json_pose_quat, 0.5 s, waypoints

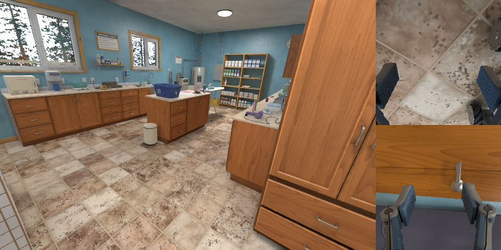R 488 -300 837, 98 -3 -17, 17 0 98, 60. L 254 410 306, -1 0 -100, -1 -100 0, 96. Base. Camera -1963 626 1384, -1 94 -34, 100 2 4
{"right": {"position": [0.488, -0.300, 0.837], "rotation": [0.463, 0.549, 0.535, 0.446], "gripper": 0.060}, "left": {"position": [0.254, 0.410, 0.306], "rotation": [0.001, -1.000, 0.003, 0.004], "gripper": 0.096}, "base": [0.000, 0.000, 0.000]}

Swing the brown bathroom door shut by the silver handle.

{"right": {"position": [0.487, -0.300, 0.838], "rotation": [0.463, 0.548, 0.535, 0.446]}, "left": {"rotation": [0.000, -1.000, 0.003, 0.003]}, "base": [0.078, -0.028, 0.067]}
